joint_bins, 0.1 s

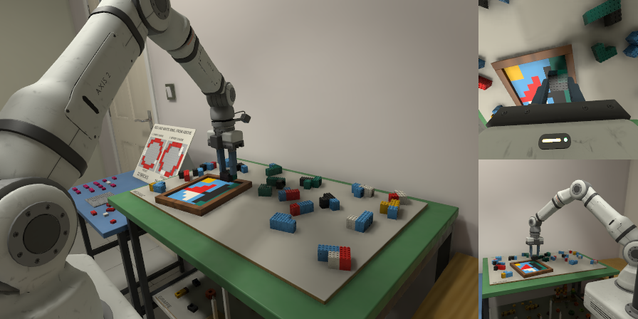R joints -28 43 83 0 55 -155, 611 291 81, 0 0 -100, 5 -100 0, 37. Torso joints 553. Base. Camera 59 -403 363, 63 73 -27, 74 -67 -8

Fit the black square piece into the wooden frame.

127 130 126 128 128 124 63 128 128 128 128
